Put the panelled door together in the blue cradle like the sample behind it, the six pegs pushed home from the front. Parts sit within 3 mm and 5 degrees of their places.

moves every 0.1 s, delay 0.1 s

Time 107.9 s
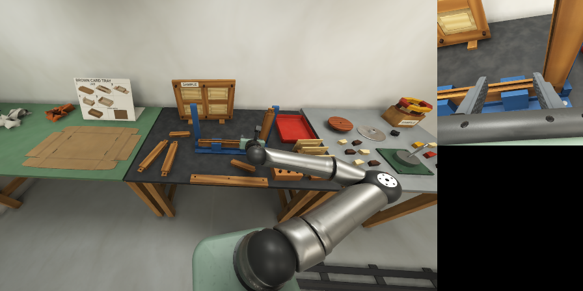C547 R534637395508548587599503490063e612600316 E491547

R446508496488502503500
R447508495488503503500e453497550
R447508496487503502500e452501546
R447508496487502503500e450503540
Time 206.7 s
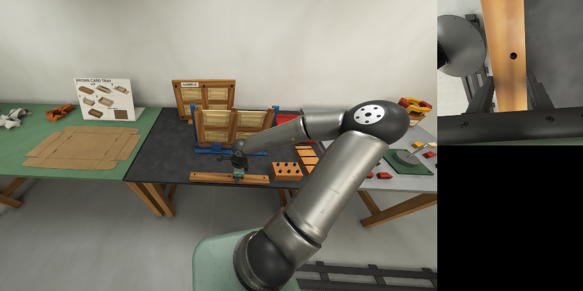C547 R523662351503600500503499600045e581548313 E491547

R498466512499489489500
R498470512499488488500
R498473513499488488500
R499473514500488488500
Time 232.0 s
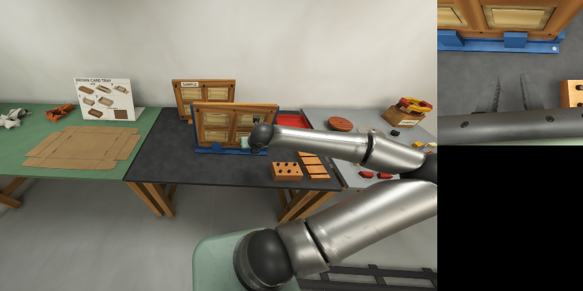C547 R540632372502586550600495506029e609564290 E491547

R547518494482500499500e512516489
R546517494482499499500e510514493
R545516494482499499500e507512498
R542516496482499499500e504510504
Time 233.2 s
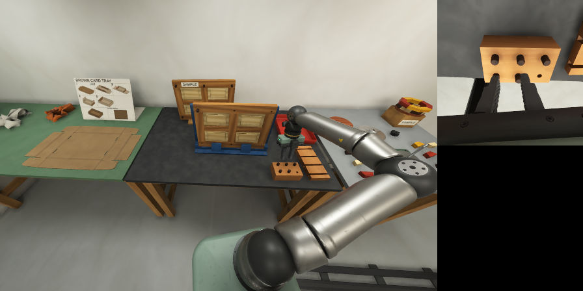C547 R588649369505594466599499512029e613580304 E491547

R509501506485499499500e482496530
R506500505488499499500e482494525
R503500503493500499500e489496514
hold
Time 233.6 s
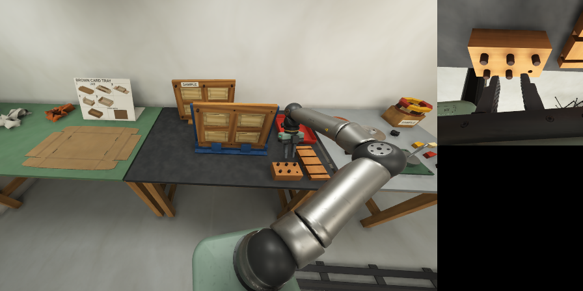C547 R591649371506586450599501513029e606579314 E491547

hold
hold
R500509497e498496499
R501518493e498494498
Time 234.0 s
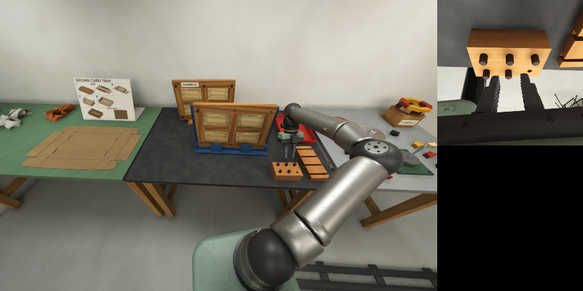C547 R591651371506586450599500513029e606578314 E491547

R501520494e500499499
R501519496e503506500
R500518497
R500516498
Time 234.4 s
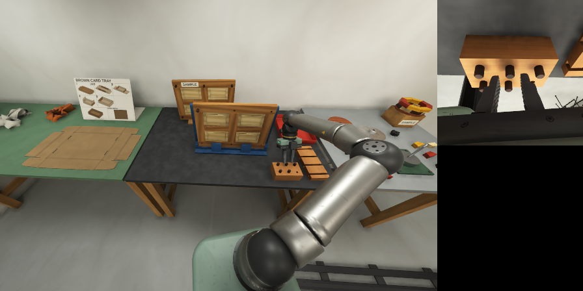C547 R592660369506586450599500513029e606579314 E491547

R500509499
R500503500
hold
R500500500501500500471
hold
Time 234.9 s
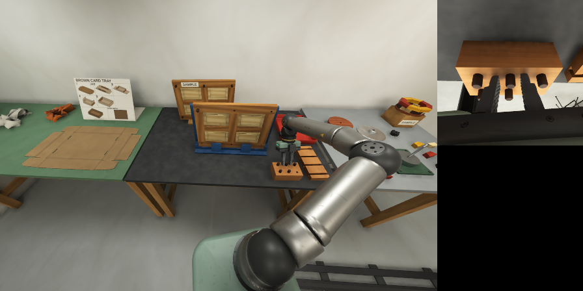C547 R592662368506586450599500513029e607580314 E491547

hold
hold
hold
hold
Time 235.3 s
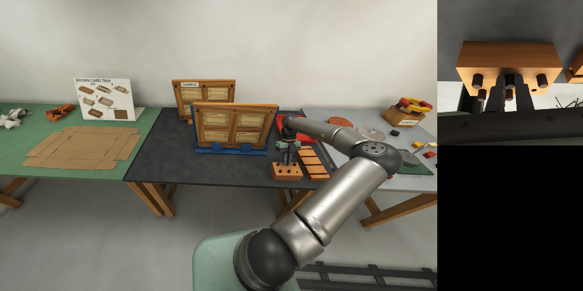C547 R592662368506587451599500513013e607580314 E491547

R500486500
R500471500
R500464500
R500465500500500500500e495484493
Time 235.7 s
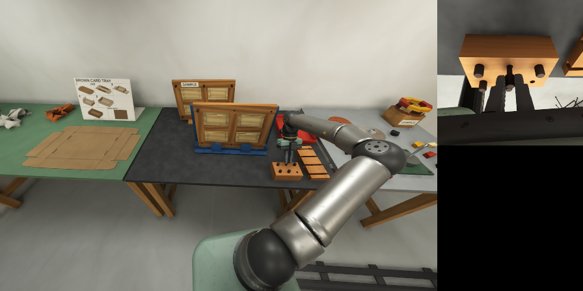C547 R592654368506587451599500513013e605574312 E491547

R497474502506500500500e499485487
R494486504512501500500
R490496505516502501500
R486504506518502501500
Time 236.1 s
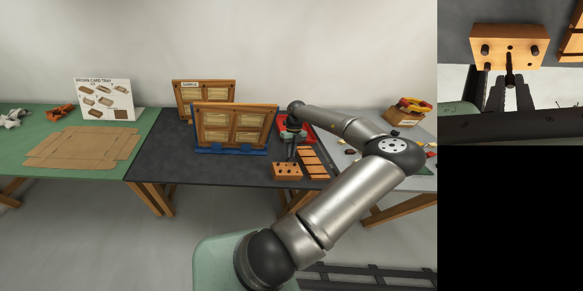C547 R590644370506592462599499512013e605568305 E491547

R479508506518501501500
R472509508518501501500e504494482
R467510509519502501500e503495486
R464511509518502501500e501494490
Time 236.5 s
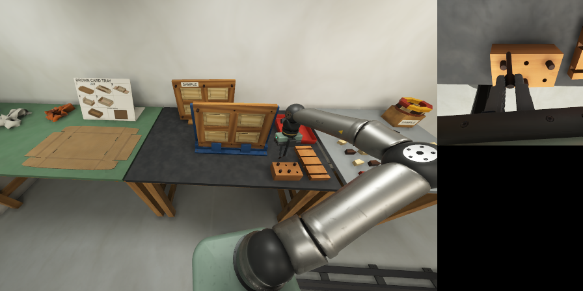C547 R579648373504599489600497509013e607564297 E491547

R460512509518502501500e497493495
R458512509518501501500e494492499
R457512509518501501500e491490504
R457512510518502501500e488489510
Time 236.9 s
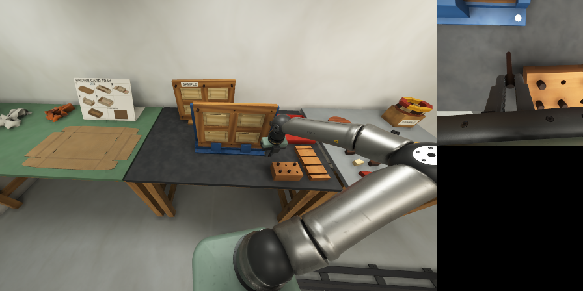C547 R561653377503599517600496505013e604560297 E491547

R457512510519502501500e485489515
R457511509519501501500e484493520
R459510508518501501500e487502525
R461510509518502501500e492514531
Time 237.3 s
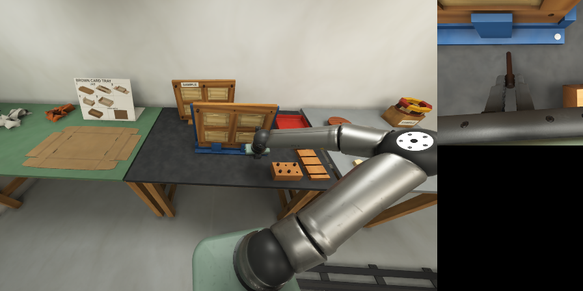C547 R542658381503590544600496502013e598558306 E491547

R463509509518502501500e496525535
R466507509518502501500e496531537
R470505508519502501500e495533536
R475504507519502501500e492534535
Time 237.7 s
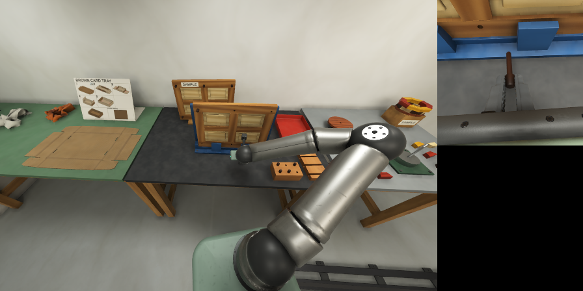C547 R526662384503575566600497498013e595571322 E491547

R483501505519501501500e493531528
R490499505518501500500e495528522
R494498508513501500500
R497499511507501501500
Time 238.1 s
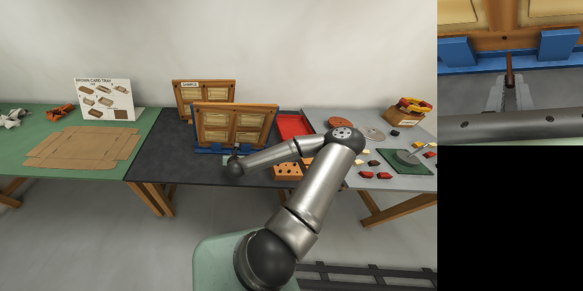C547 R519663386504556583600499496013e593581331 E491547

R500500509504501500500
R500500506502500500500
R499500503501500500500
R500499501
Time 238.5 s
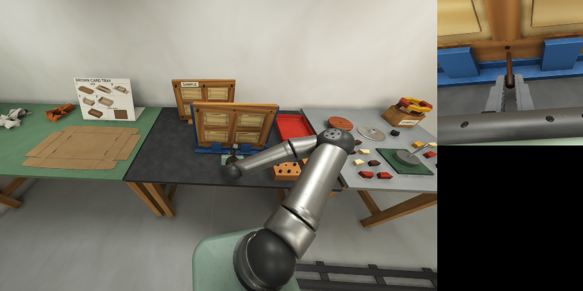C547 R519662390504550587600500495013e592584333 E491547

hold
hold
R500500502
R500500504
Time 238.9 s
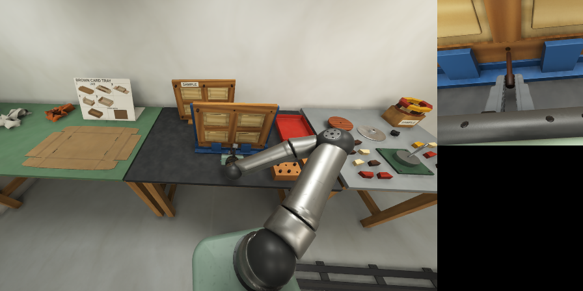C547 R518662390504549587600500495013e592584334 E491547

R500500508
R501499512
R501500516499499500500
R501500518
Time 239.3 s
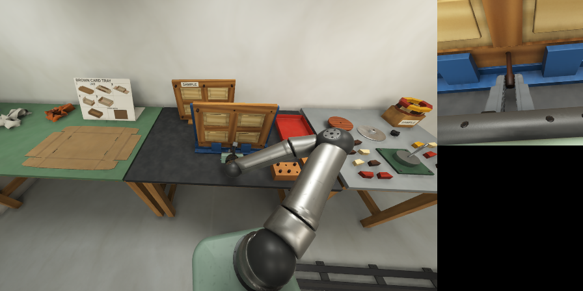C547 R519662395504550587600500495013e592584334 E491547

R501500519500500500500
R501500518
R501500515
R501500510
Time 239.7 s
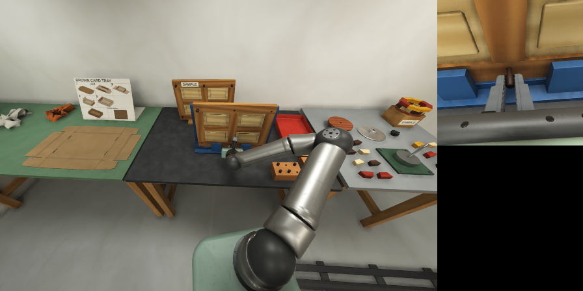C547 R519662403504550587600500495013e591584334 E491547

R500500505
R500500502
hold
hold
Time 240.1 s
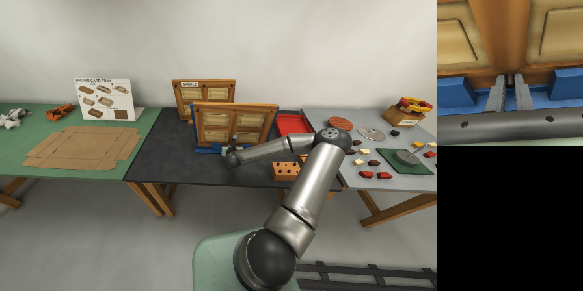C547 R519662405504550587600500495013e590584335 E491547

R500500502500500500511
hold
hold
hold
R501500494
